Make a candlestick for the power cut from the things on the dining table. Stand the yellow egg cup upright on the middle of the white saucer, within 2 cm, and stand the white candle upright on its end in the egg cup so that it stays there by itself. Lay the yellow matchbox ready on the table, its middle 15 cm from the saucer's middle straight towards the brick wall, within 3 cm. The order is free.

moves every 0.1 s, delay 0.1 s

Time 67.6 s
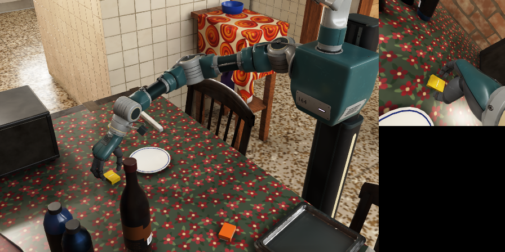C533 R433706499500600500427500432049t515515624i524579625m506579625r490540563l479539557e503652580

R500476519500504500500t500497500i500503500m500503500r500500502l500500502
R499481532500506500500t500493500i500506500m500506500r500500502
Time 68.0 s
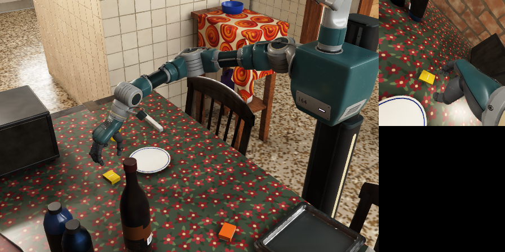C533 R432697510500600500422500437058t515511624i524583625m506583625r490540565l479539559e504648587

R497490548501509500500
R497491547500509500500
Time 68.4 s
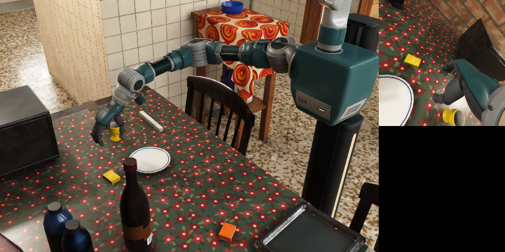C533 R430694531500600500414500448061t515509624i524585625m506585625r490540566l479539559e510643600

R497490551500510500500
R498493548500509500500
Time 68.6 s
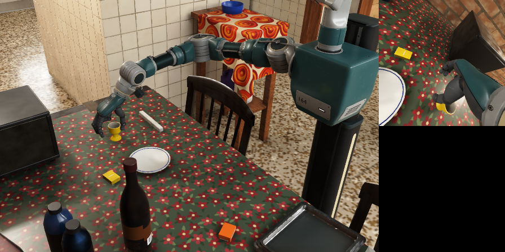C533 R429692542500600500411500455061t515509624i524585625m506585625r490540566l479539559e513640606

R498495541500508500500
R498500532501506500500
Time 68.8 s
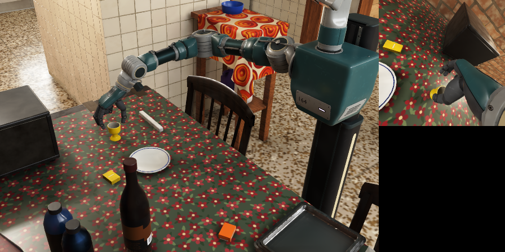C533 R429690552500600500408500461061t515509624i524585625m506585625r490540566l479539559e517638610

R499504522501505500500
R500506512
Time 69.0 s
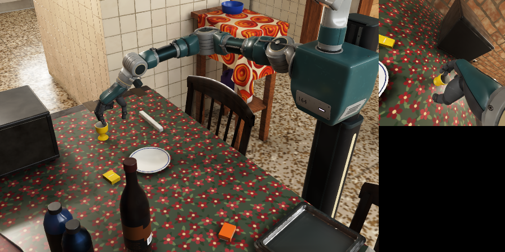C533 R428691558500600500406500465061t515509624i524585625m506585625r490540566l479539559e519636613

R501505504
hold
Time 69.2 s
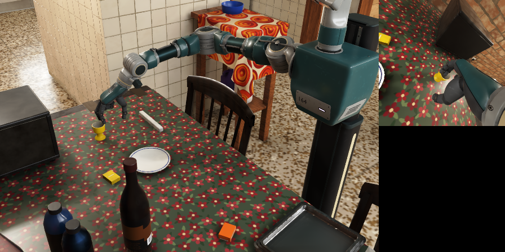C533 R428692560500600500406500466061t515509624i524585625m506585625r490540566l479539559e520636614

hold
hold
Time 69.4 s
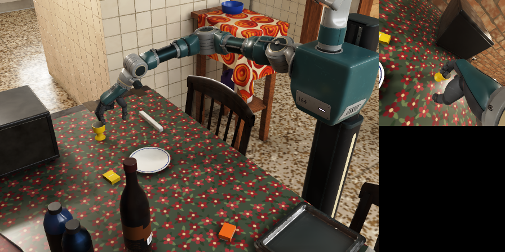C533 R428693560500600500406500466061t515509624i524585625m506585625r490540566l479539559e520636614

R497499500
R490498501
R479496502e489505486
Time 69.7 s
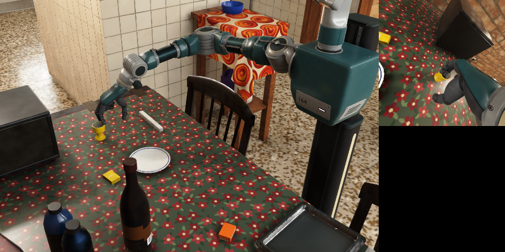C533 R427693560500600500406500466061t515509624i524585625m506585625r490540566l479539559e519636614

R471496502499500501500e483507479
R472500501
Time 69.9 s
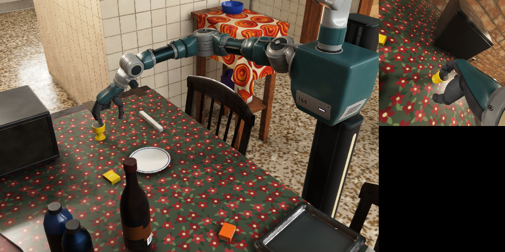C533 R423692561500600500406500466061t515509624i524585625m506585625r490540566l479539559e517637611

R479506501
R488511501
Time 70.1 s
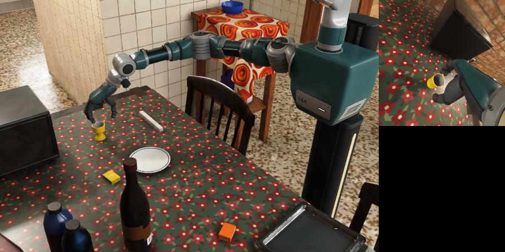C533 R416692561500600499406500466061t515509624i524585625m506585625r490540566l479539559e514639606

R495517501
R500519500
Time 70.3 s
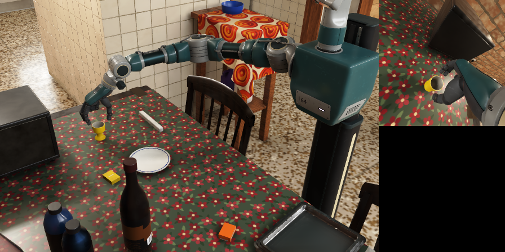C533 R413695561500600499406499466061t515509624i524585625m506585625r490540566l479539559e512641603

R501516500t500505500i500497500m500498500
R502510499t500510500i500491500m500492500
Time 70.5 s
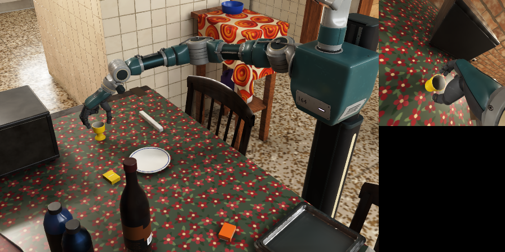C533 R412699561500600499406499466061t515509624i524585625m506585625r490540566l479539559e511642602

R502504500t500513500i500487500m500488500
R502501500t500511500i500489500m500488500
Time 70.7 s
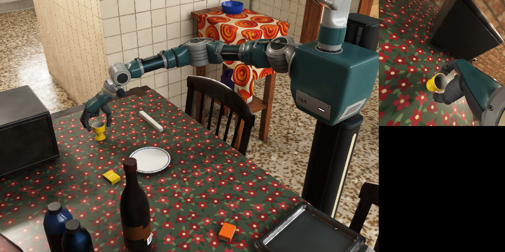C533 R412702561500600499406499466054t515513624i524581625m506582625r490540566l479539559e511643602

Rt500501500i500501500m500501500
Rt501507499i499498500m500501500r500500498l500501499
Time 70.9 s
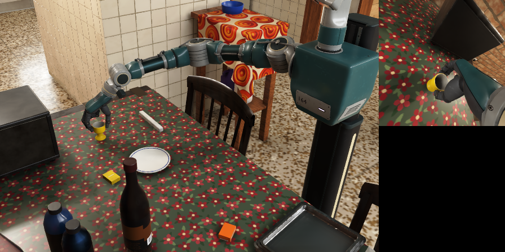C533 R412702561499600499406499466041t515518624i524575625m506574625r490540566l479539559e511643602

Rt502515497i499494499m500497498r500500497l501500497
Rt502517496i499491498m500494498l501500497
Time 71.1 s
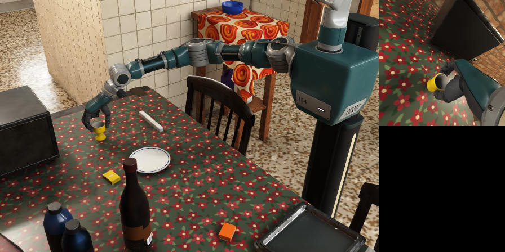C533 R412702561499600499406499466042t515519624i524576625m506576625r490540565l479539559e511643602

Rt502519496i499487498m500491498r500500497l501500497
Rt501518496r500500497
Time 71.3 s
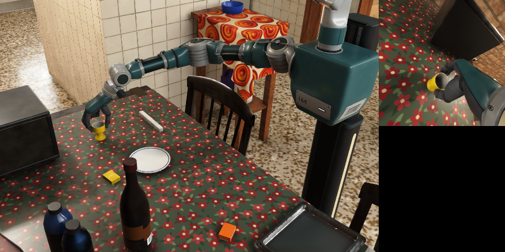C533 R412703561499600499406499466039t515521624i524576625m507575624r490540563l479539556e511643602

R501495499l500500498
R502491499r500500497l500500498
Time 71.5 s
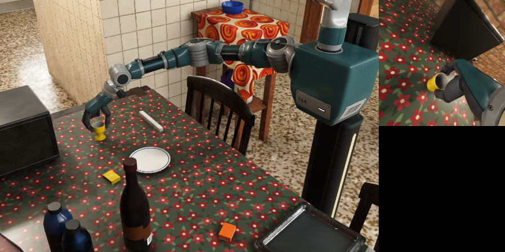C533 R412702561499600499406499466039t515521624i524576625m507574625r490540561l479539555e511643602

R503483499l500500498
R505478497500499500500
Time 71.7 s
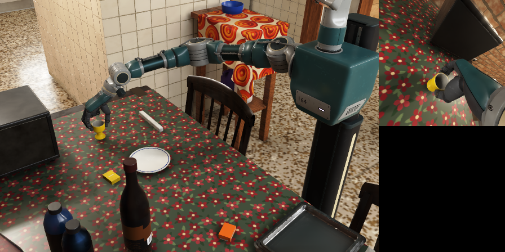C533 R412701561500600500406499466039t514521624i524575625m507574625r491540559l479539554e511643602

R512478491500496500500t502518496r499501498l500501498
R521483485500493500500
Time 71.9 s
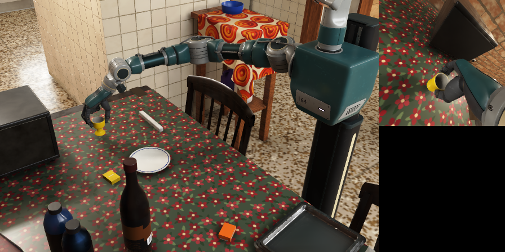C533 R413696560499600499406499465039t514521624i524575625m507574625r491540558l479539553e512642603

R531489478500489500500
R538495472500485500500r500501499l500501499
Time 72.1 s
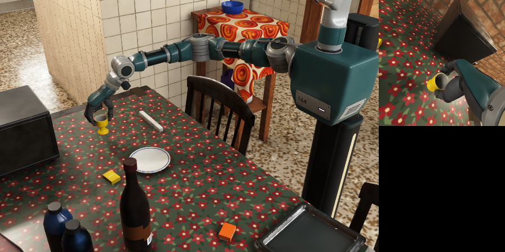C533 R418693557499600500409499459039t514521624i524575625m507574625r490541557l479540552e513640605

R542498468500484499500
R544498467500483499500
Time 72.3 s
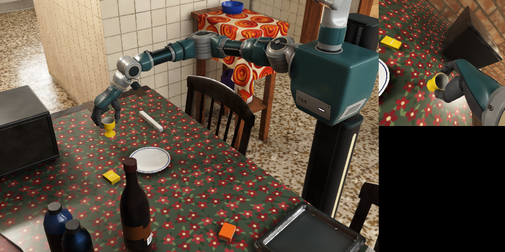C533 R426692550499600500414499449039t514521624i524575625m507574625r490541557l478541551e516639609

R545499466500483499500t503518496m499492498r500502499l500501500
R545499466500483500500
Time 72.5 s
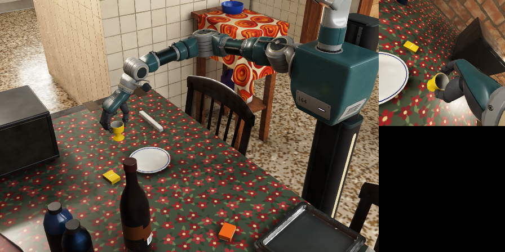C533 R436692543499600500421500438039t514521624i524575625m507574625r490542556l478541551e518638611

R545499466500483500500
R544499467499483499500
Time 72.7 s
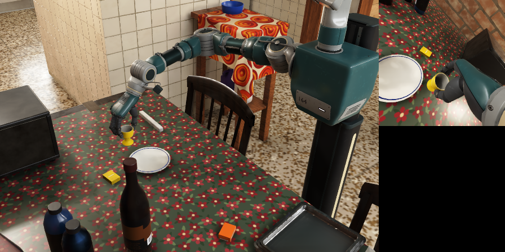C533 R447692534499600500432500427039t515521624i524575625m506574625r490543556l478542551e519637613

R541502470499484499500e499499499
R536505474500487499500e498499498
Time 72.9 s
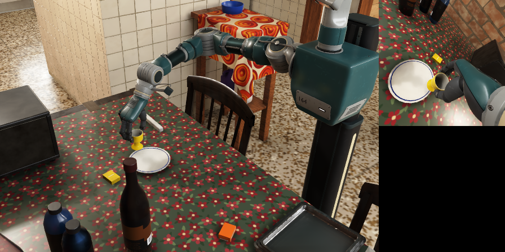C533 R454692529499600500439500421039t515521624i524575625m506574625r490543556l478542551e519637613

R526509480500491499500
R517512487500494499500
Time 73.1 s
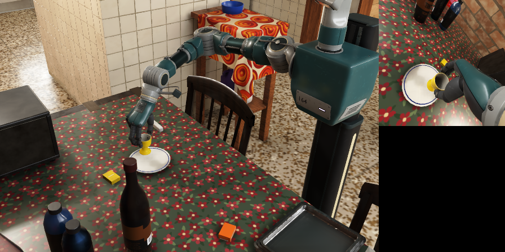C533 R461693524500600500446500416039t515521624i524575625m506574625r490543556l478542551e519636613

R509511494
R504508498499499500500
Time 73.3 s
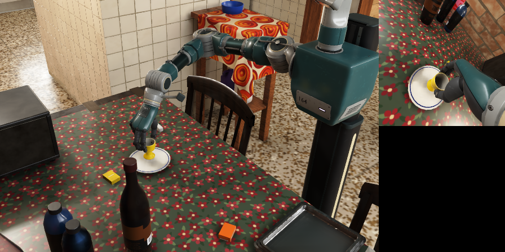C533 R464696522500600500449500414039t515521624i524575625m506574625r490543556l478542551e518637612

hold
hold
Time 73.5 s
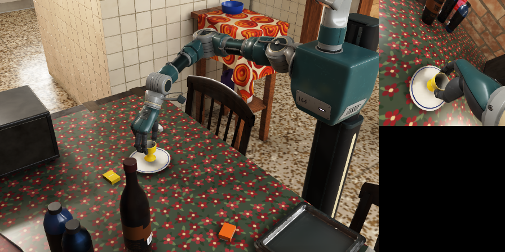C533 R464698521500600500450500414039t515521624i524575625m506574625r490543556l478542551e518638612

R501499500
hold
R501500500t501519496m500493499
R501501500
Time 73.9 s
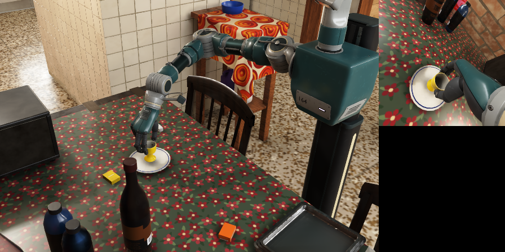C533 R464698522500600500449500414039t515521624i524575625m506574625r490543556l478542551e518638612

R500503499
R500504499
